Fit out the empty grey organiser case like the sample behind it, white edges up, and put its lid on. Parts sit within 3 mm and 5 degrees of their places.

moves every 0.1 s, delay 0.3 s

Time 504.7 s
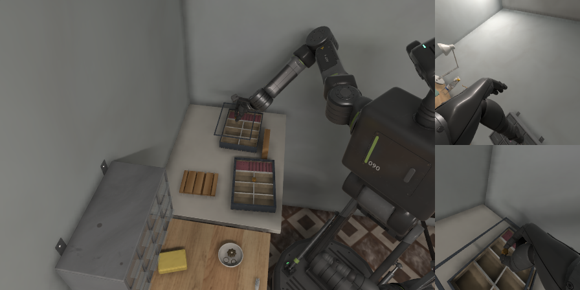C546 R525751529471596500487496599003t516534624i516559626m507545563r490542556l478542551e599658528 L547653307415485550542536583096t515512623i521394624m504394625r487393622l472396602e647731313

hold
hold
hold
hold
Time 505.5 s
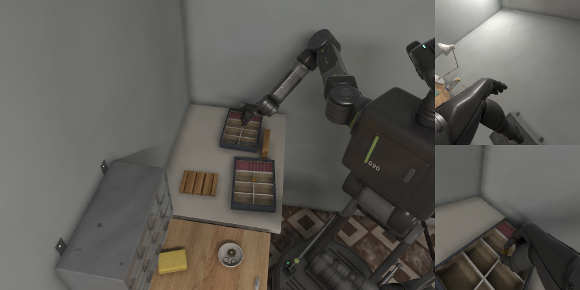C546 R528757529471596500487496599003t516534624i516559626m507545563r490542556l478542551e600661528 L547653307415485550542536583096t515512623i521394624m504394625r487393622l472396602e647731313

R499498499501501501500
R498498501502501502500
R497499501503500502500
R498501501503500502500
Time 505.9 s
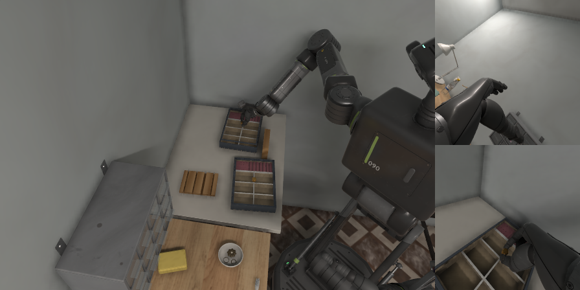C546 R528757529471596500488496599003t516534624i516559626m507545563r490542556l478542551e600661528 L547653307415485550542536583096t515512623i521394624m504394625r487393622l472396602e647731313

R499502499502500502500
R500502498
R501501497
R502500497
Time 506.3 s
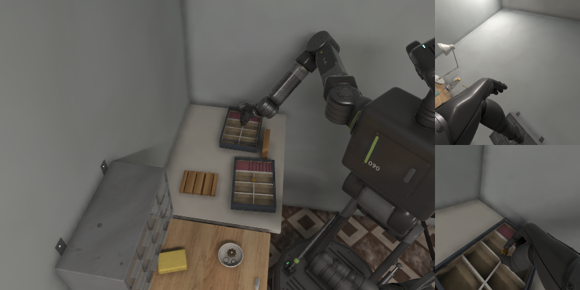C546 R527757530468595504488492599003t516534624i516559626m507545563r490542556l478542551e599663528 L547653307415485550542536583096t515512623i521394624m504394625r487393622l472396602e647731313

R502499496
R503499495
hold
R501499497500500499500
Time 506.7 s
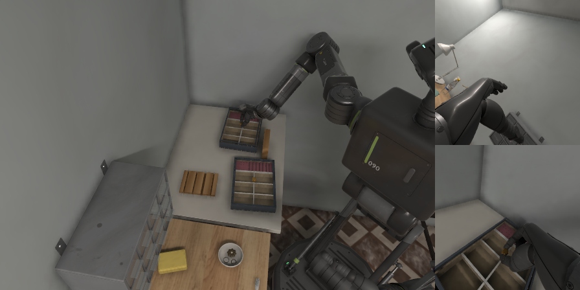C546 R528758530467594504488492599003t516534624i516559626m507545563r490542556l478542551e599664528 L547653307415485550542536583096t515512623i521394624m504394625r487393622l472396602e647731313

R500500498499500498500
R499501499498500498500
R499502500498500498500
R499502500
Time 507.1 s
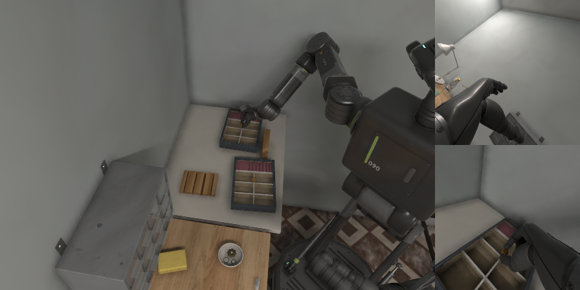C546 R529759529469595503488493599003t516534624i516559626m507545563r490542556l478542551e599663528 L547653307415485550542536583096t515512623i521394624m504394625r487393622l472396602e647731313

R500501500
R500500499
hold
hold
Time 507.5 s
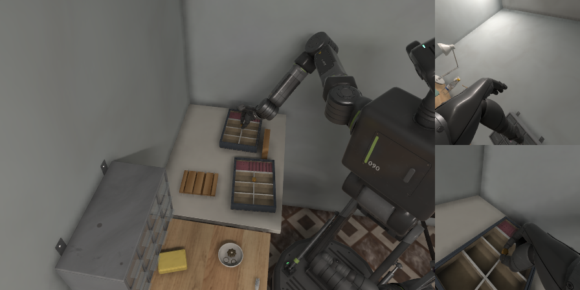C546 R528760529470595501488495599003t516534624i516559626m507545563r490542556l478542551e598663528 L547653307415485550542536583096t515512623i521394624m504394625r487393622l472396602e647731313

Rt502510497i502490497
Rt500503499i500497499
Rt500499500i500501500
Rt500499500i500501500
Rt500498500i500502500
Rt500498500i500502500
Rt500494500i499506500m500500502r500499502l500499501
Rm500498504r500499504l500498504
Rm500497505r500498507l501497504
